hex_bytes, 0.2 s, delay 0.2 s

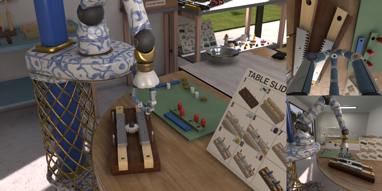R -11 579 1130, 0 100 0, 100 0 -2, 11, tips 0 -13 146, 12 7 146, -12 6 146. Base. Camera 1426, -2 42 91, 100 4 0

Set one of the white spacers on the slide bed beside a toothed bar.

7FE802837800800800FFF800800800800800800800800800800800800
